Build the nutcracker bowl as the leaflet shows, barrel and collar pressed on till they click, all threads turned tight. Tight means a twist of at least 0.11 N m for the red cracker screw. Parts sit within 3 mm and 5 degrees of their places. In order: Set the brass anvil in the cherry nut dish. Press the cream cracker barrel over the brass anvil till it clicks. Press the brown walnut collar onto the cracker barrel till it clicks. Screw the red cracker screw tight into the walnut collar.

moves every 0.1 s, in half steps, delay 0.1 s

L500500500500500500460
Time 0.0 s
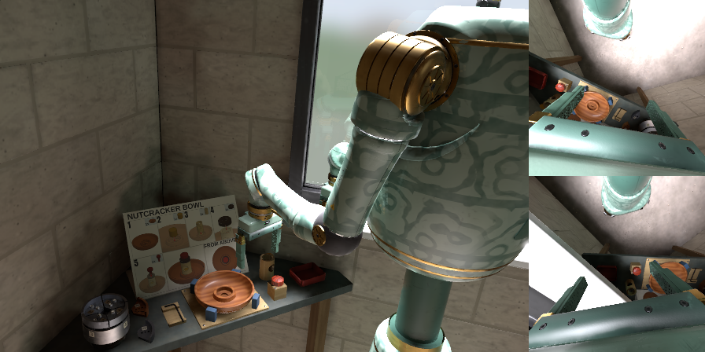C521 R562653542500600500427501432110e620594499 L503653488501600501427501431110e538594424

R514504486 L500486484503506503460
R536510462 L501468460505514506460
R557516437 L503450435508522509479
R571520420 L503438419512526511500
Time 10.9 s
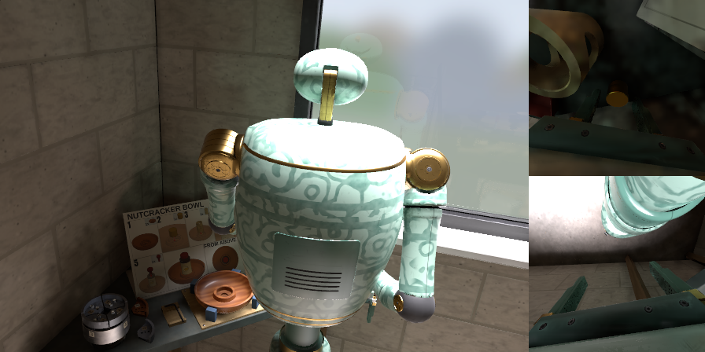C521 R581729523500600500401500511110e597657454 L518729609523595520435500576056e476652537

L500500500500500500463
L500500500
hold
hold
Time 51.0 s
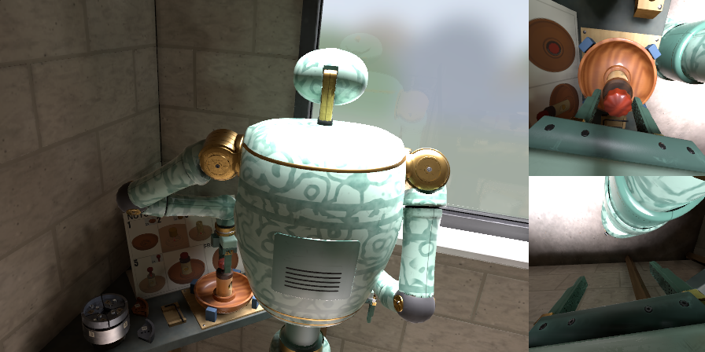C521 R581729523500600500401500511110e597657454 L477701547501600500544499410055e415627516

L500498500503384500500
L500498500502384499500
L500500500500386500500e506516482
L500500500500386500500
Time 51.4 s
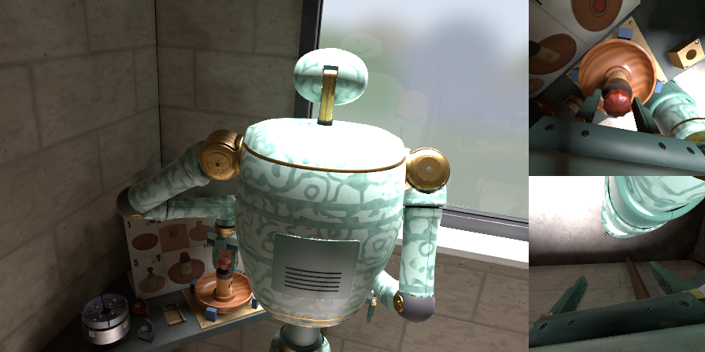C521 R581729523500600500401500511110e597657454 L477701547500600500596500473055e415630513

L500500497501386502500
L500498497501384502500
L500498500500384500500e510516481
L500500500500386500500
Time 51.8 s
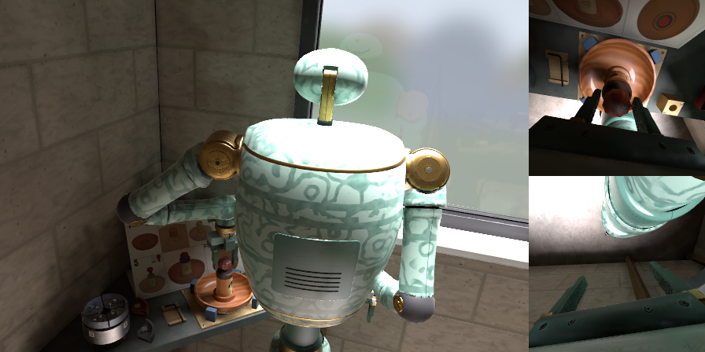C521 R581729523500600500401500511110e597657454 L477701547500600500579500561055e417633508

L499500498500386500500
L502500499501386502500
L500498500501386502500e515520477
L500500500500384500500
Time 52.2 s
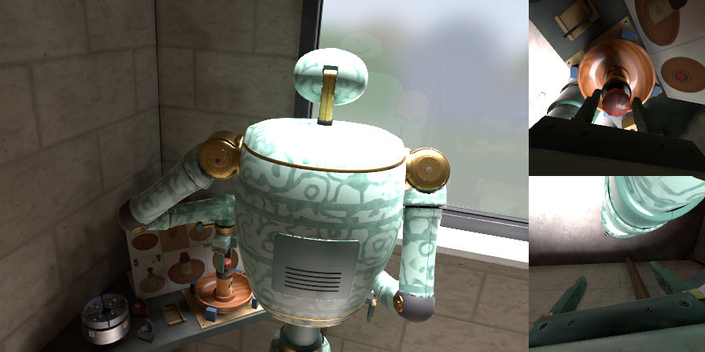C521 R581729523500600500401500511110e597657454 L477701547500600500519500598055e419636505

L500500500502384499500
L500500500501386502500e519522473
L502498499501386502500
L502498499500386500500
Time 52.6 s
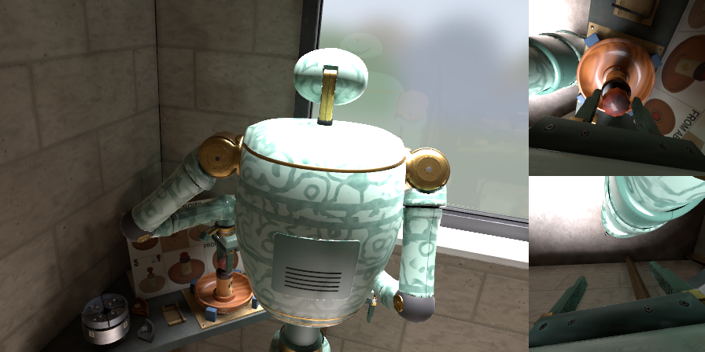C521 R581729523500600500401500511110e597657454 L477701547500600500440500580055e422640500

L500498500500386500500e527526470
L499500498500386500500
L500500497501386502500
L502498499501384502500
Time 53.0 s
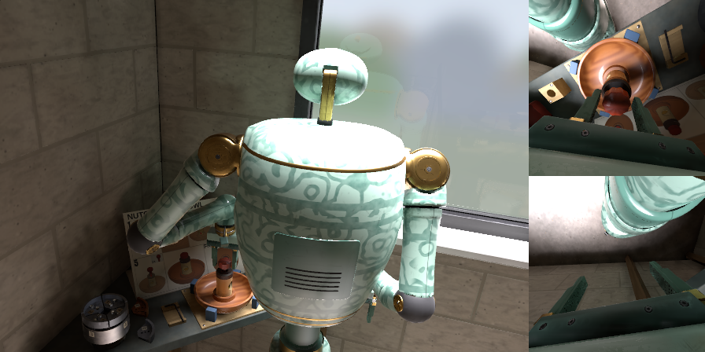C521 R581730523500600500401500511110e597657454 L477701547501600500400501509055e428645494

L500498500501384502500e546528467
L500500500501392502500
L500500500500432500500
L500500500500474500500
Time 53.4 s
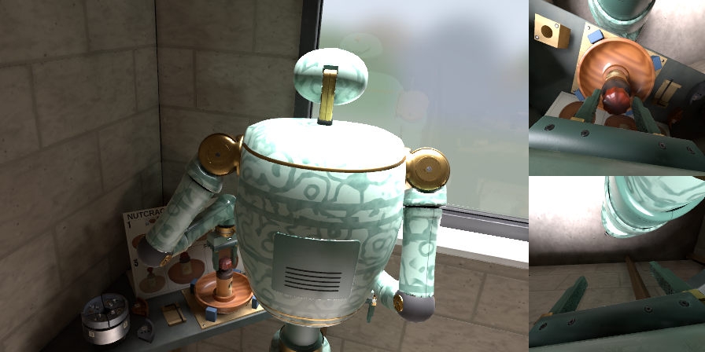C521 R581729523500600500401500511110e597657454 L477701547500600500425500433055e436651487

L500500500
hold
L502500499500502500473
hold
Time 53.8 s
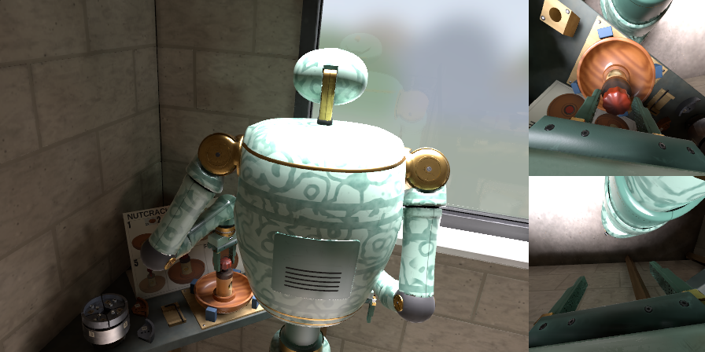C521 R581729523500600500401500511110e597657454 L477701547500600500434500425055e438651486

hold
hold
L499500498500508500500
L500500500500546500500
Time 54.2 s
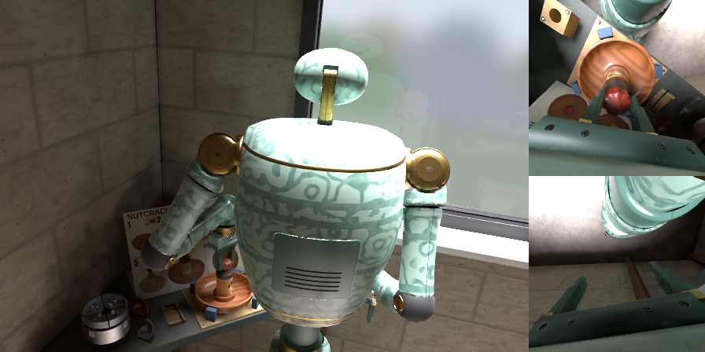C521 R581729523500600500401500511110e597657454 L477701547500600500433500426042e437651487

L500500500500588500500
L499500498500610500500
L499500498500614500500e459474529
L499500498499616498500
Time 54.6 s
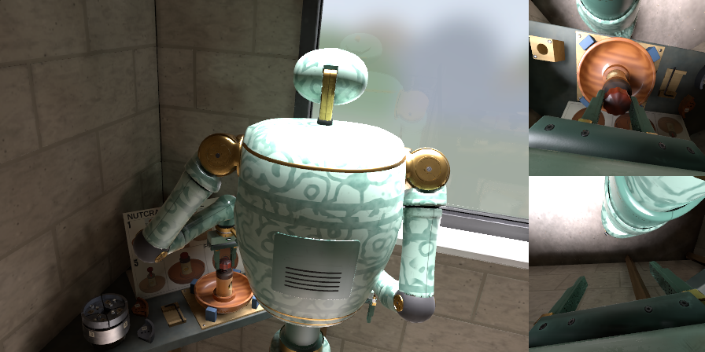C521 R581729523500600500401500511110e597657454 L477701547500600500405500469042e431647491

L499500498497616500500
L497500500498616501500e473476527
L497502500498614501500
L497502500498614501500
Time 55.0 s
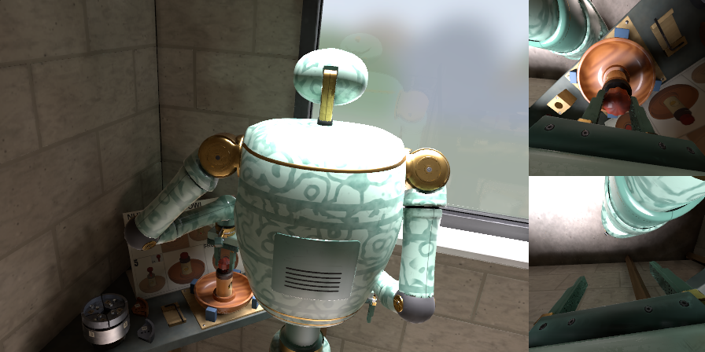C521 R581729523500600500401500511110e597657454 L477701547500600500413500550042e424642497

L497502500498614501500
L496502501498616501500e484480524
L496502501498616501500
L496502501498614501500
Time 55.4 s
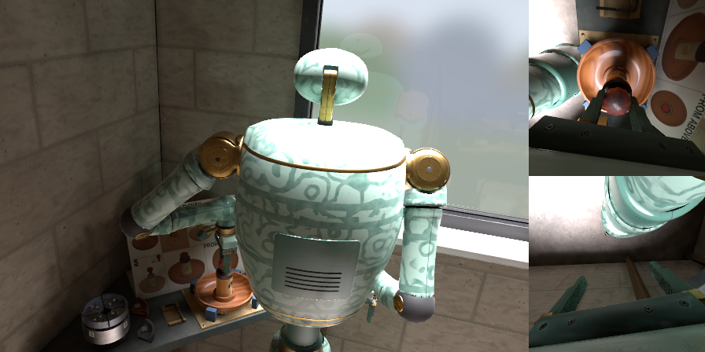C521 R581729523500600500401500511110e597657454 L477701547500600501488499599042e419637504

L497502503498616501500
L497502503498616501500e491486520
L497502503498614501500
L498502501498616501500
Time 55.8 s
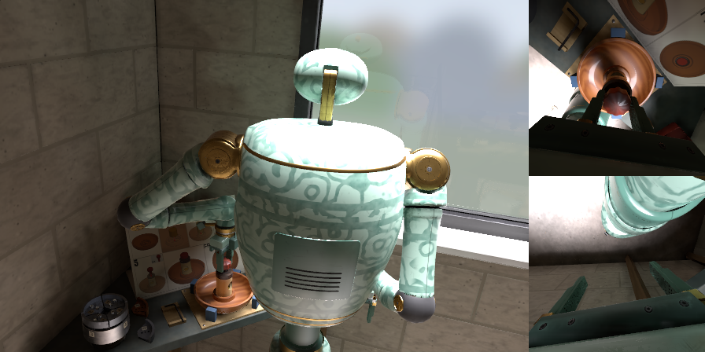C521 R581729523500600500401500511110e597657454 L477702547501600501566499575042e417633508

L498502501498616501500
L498502501500614503500
L498502501500614503500e499494514
L500502503500614503500
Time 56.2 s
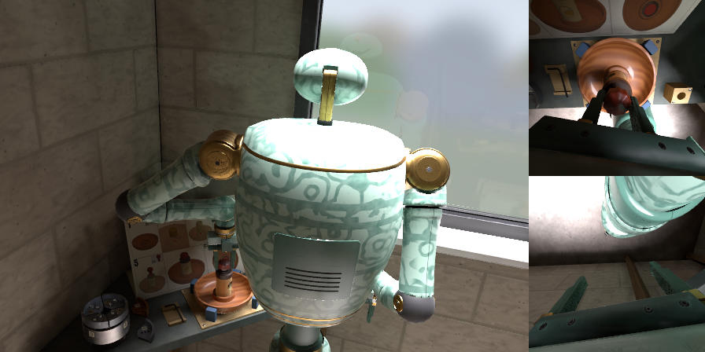C521 R581729523500600500401500511110e597657454 L477702547501600501600499502042e415630512

L500502503500614503500
L500502503500616503500
L501502502500616503500
L501502502501616502500
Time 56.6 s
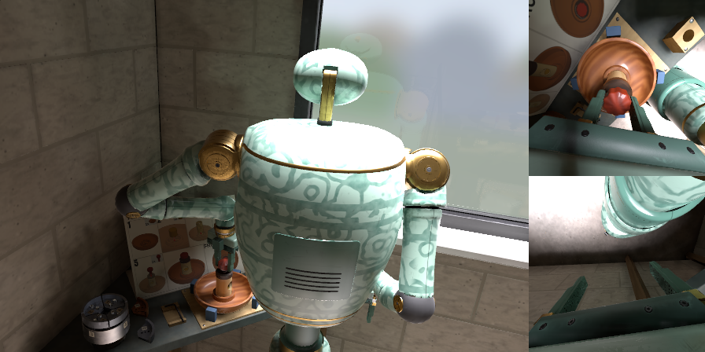C521 R581729523500600500401500511110e597657454 L477702547501600500569499428042e414627515

L501502502501608502500
L500502500501568502500
L500502500501526502500
hold
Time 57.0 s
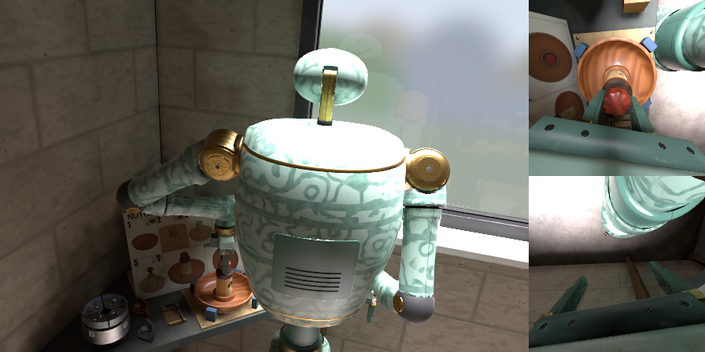C521 R581729523500600500401500511110e597657454 L477702547500600499516499401042e414626517

hold
L500502500503500500513
hold
hold
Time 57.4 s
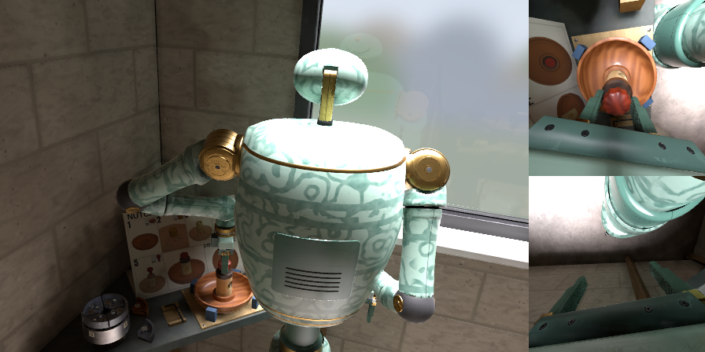C521 R581730523500600500401500511110e597657454 L477703547500600500514500401055e414626517

hold
L502498499500492500500e502506493
L502498499500454500500
L500500500500412500500
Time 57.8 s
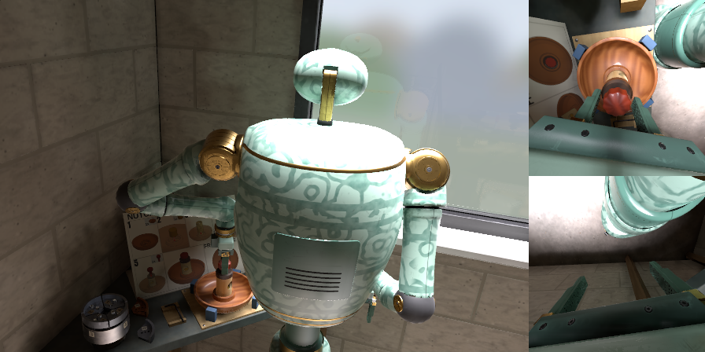C521 R581729523500600500401500511110e597657454 L477702547500600500519500402055e414627516

L500500500500390500500
L500500500500384500500
L500498500502384499500
L500500500503386500500e506514479
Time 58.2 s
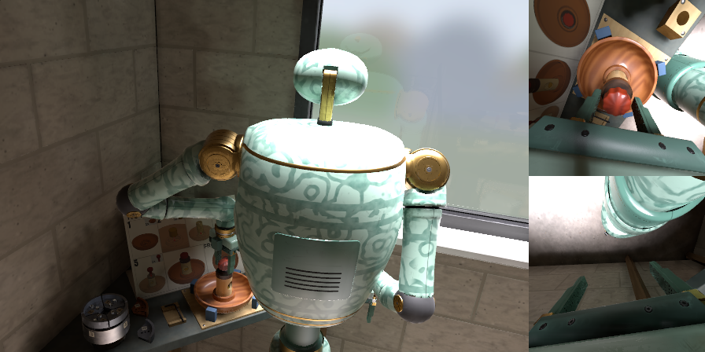C521 R581729523500600500401500511110e597657454 L477702547500600500577500436055e415628515

L500500500501386502500
L502500499500384500500
L502498499502384499500
L500498500501386502500
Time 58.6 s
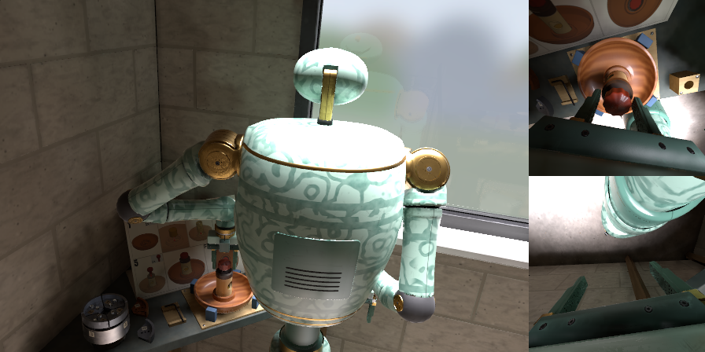C521 R581730523500600500401500511110e597657454 L477702547500600500597500524055e416632510

L500500500501386502500e510520481
L500500500500386500500
L500500500502386499500
L500500500502384499500e514518476
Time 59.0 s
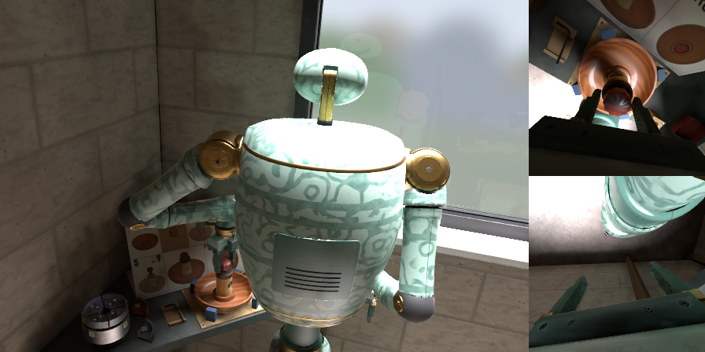C521 R581729523500600500401500511110e597657454 L477702547500600500548500588055e418635506

L502500499500384500500
L502498499500386500500
L500498500501386502500
L500500500501386502500e521524472
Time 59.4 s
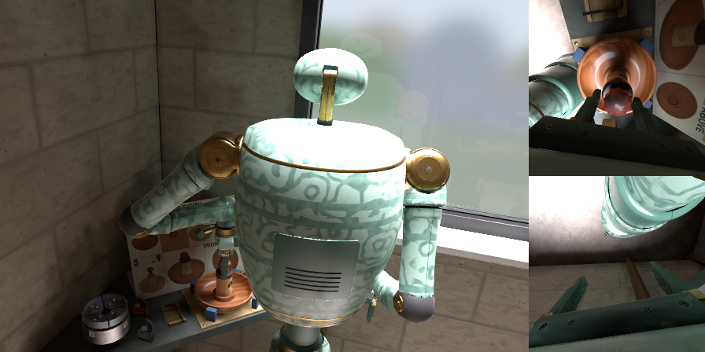C521 R581729523500600500401500511110e597657454 L477702547500600500477500597055e420638503

L500500500500386500500
L502500499500386500500
L500500500502384499500e528526468
L500500500503384500500
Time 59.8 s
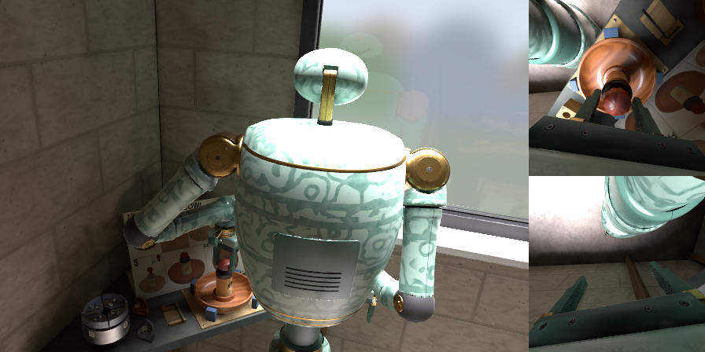C521 R581729523500600500401500511110e597657454 L477702547500600500408500539055e426644495

L499500498501386502500
L502498499500394500500
L500500500500432500500
L500500500500474500500
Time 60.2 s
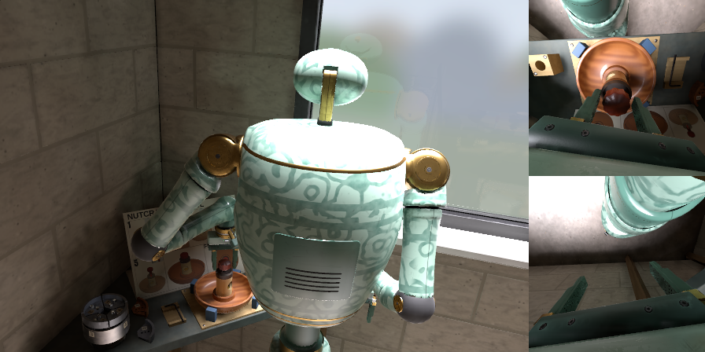C521 R581729523500600500401500511110e597657454 L477702547500600500405500470055e431648490

hold
L500498500500500500500
hold
hold
L502500499500500500473
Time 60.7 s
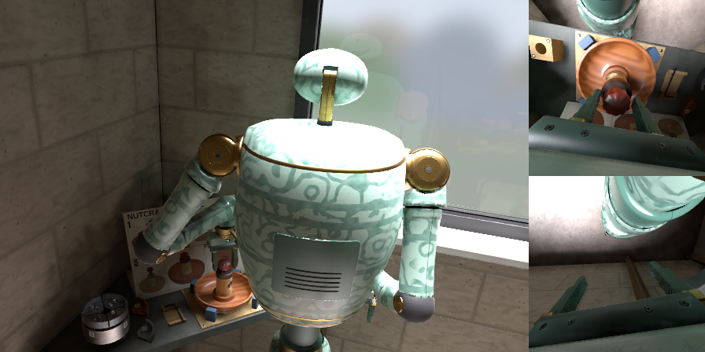C521 R581729523500600500401500511110e597657454 L477702547500600500409500459055e433649490

hold
L500500500
hold
L500500500500508500500
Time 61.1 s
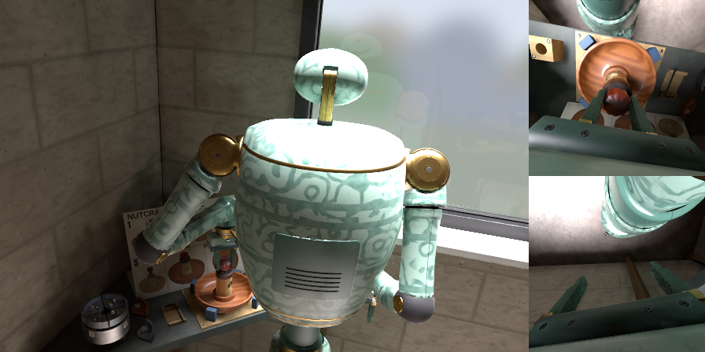C521 R581729523500600500401500511110e597657454 L477702547500600500409500459042e433649490

L500500500500546500500e486490509
L498500501500588500500
L498500501500610500500
L498502501500614500500e466474531
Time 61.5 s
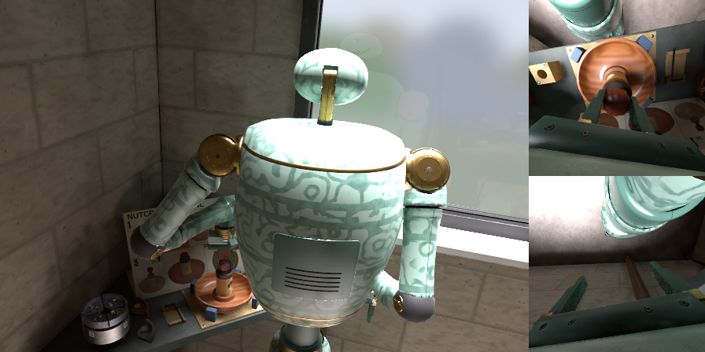C521 R581729523500600500401500511110e597657454 L477702547500600500400500500042e430647492

L498502501498616501500
L498502501498616501500
L498502501498614501500e479478528
L500502503498614501500
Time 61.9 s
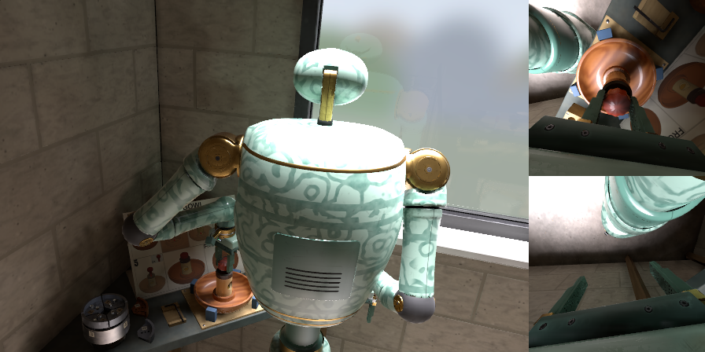C521 R581729523500600500401500511110e597657454 L477703547500600500440500580042e422640500

L500502503498616501500
L500502503500614500500e485482523
L501502502500614500500
L501502502498614501500
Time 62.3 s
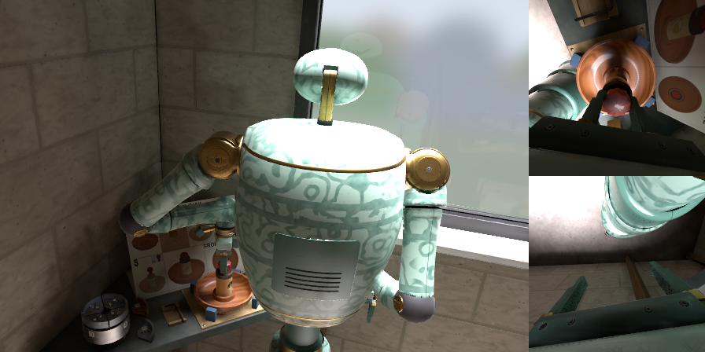C521 R581729523500600500401500511110e597657454 L477703547500600501509499600042e419637504

L501502502498614501500
L501502502498616501500e494488518
L501502502498616501500
L500502500498614501500
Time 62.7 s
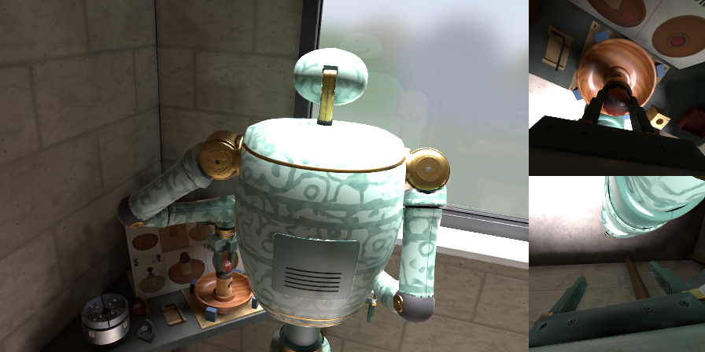C521 R581729523500600500401500511110e597657454 L477703547500600501580499560042e417633509

L500502500497614503500
L500502500497614503500
L500502500498616504500e499496514
L500502500500614503500
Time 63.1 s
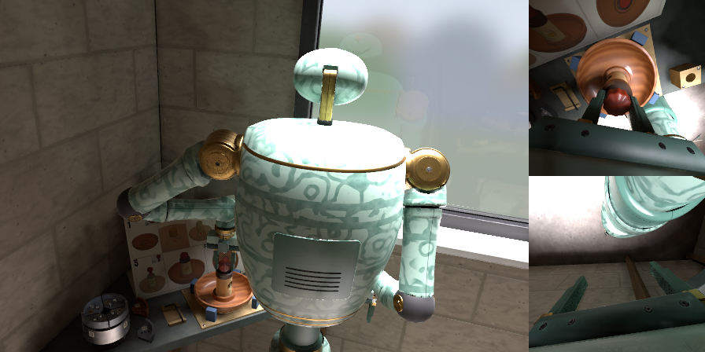C521 R581729523500600500401500511110e597657454 L477703547501600500598499482042e416630513

L500502500500614503500
L500504500500616503500
L500504500501616502500
L499504498501608502500
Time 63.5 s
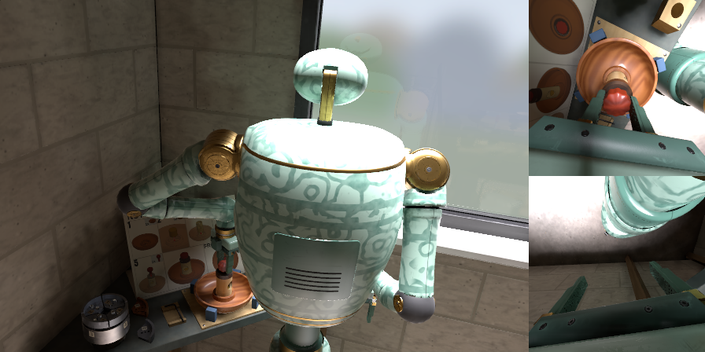C521 R581729523500600500401500511110e597657454 L477703547500600500552500415042e415628516

L500502500501568502500
L500502500501526502500
hold
hold
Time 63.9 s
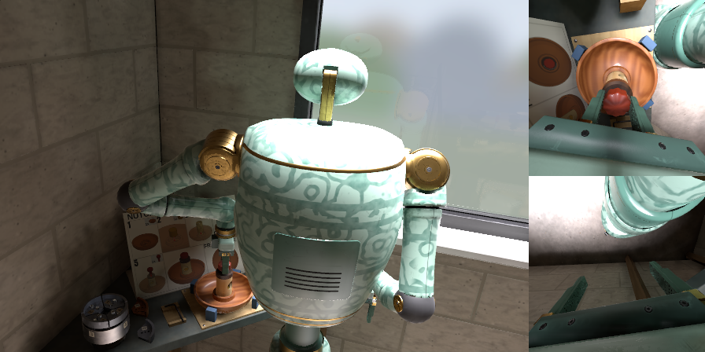C521 R581729523500600500401500511110e597657454 L477703547500600500514500401042e415627518

L500502500501500502513
hold
hold
hold
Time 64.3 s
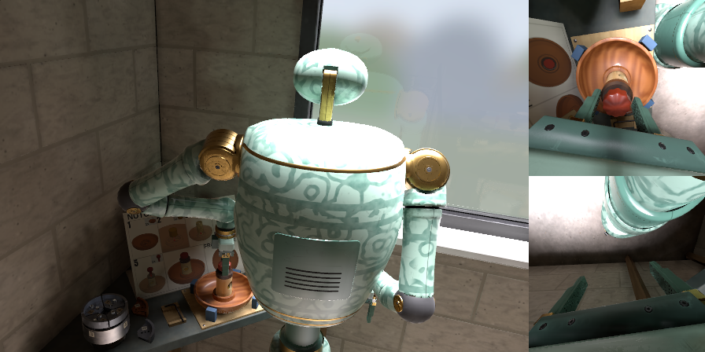C521 R581729523500600500401500511110e597657454 L477704547500600500514500401055e415627518

L500500500502474499500
L500500500502430499500e501508486
L498498501500398500500
L500498500500386500500
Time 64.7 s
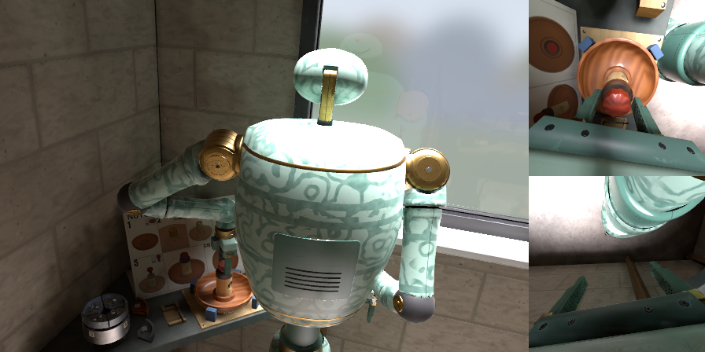C521 R581729523500600500401500511110e597657454 L477704547500600500544500410055e415627516

L500500500502386499500
L500500500503386500500
L499500498501384502500e507516481
L500498500500384500500
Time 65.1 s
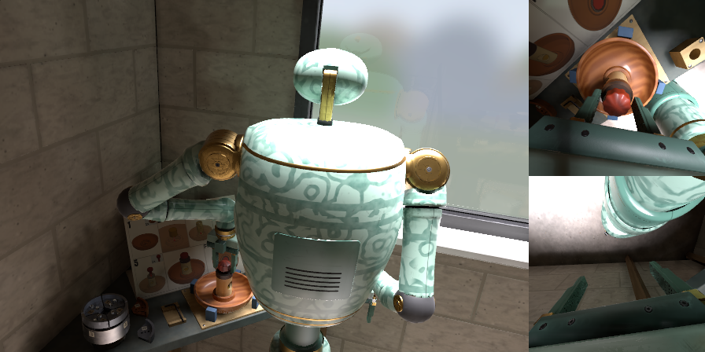C521 R581729523500600500401500511110e597657454 L477704547500600501596500472055e415630514

L502500499502386499500
L500500500503386500500
L500500500500384500500e509518480
L500498500500384500500
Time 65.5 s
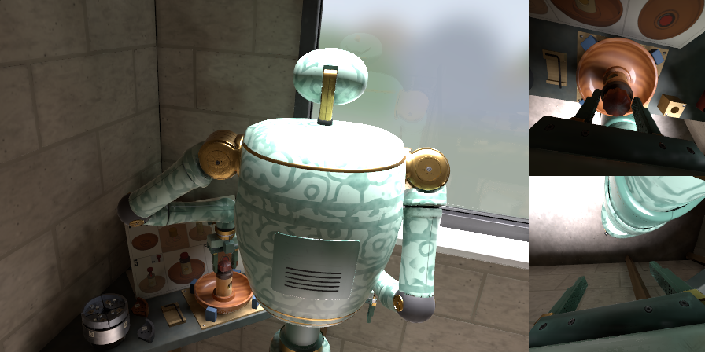C521 R581729523500600500401500511110e597657454 L477704547500600500579500561055e417633509

L500498500500386500500
L500500500501386502500
L500500500501384502500e515522474
L500500500502386499500
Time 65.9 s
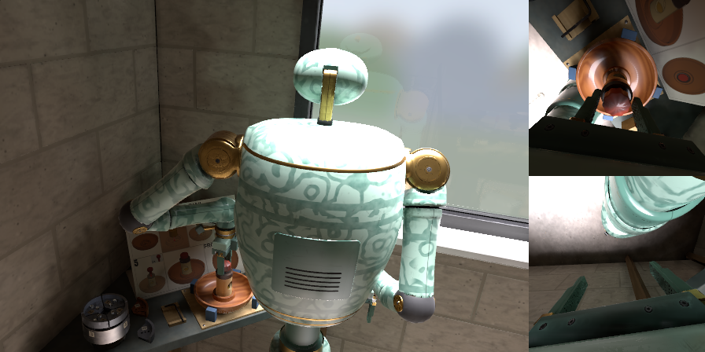C521 R581729523500600500401500511110e597657454 L477704547500600500518500598055e419636506

L502500499502386499500
L500500500500386500500
L500498500501386502500e523524471
L500498500501384502500
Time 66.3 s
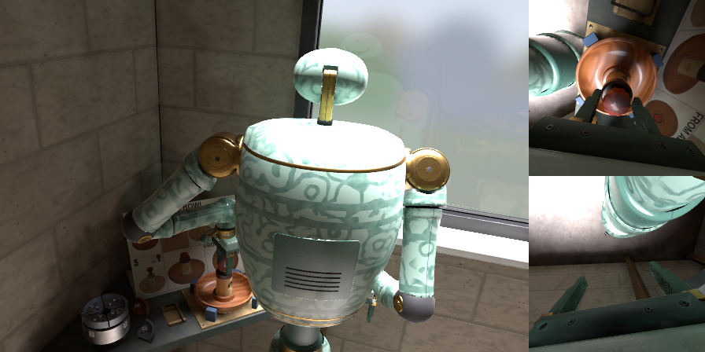C521 R581729523500600500401500511110e597657454 L477704548500600500440500580055e422640501

L502500499500410500500
L500500500500454500500
L500500500
hold
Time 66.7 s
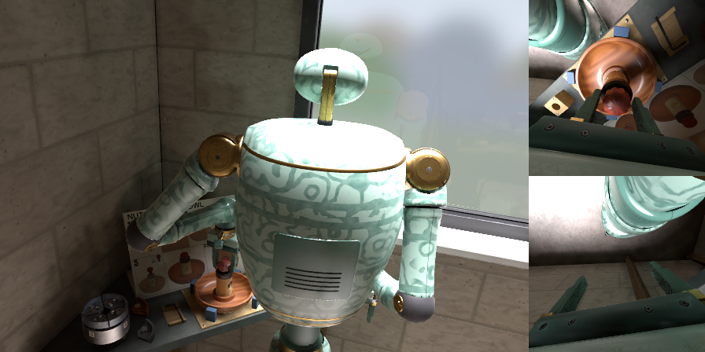C521 R581729523500600500401500511110e597657454 L477703547500600500408500539055e426644496

hold
L500500500500500500473
hold
hold
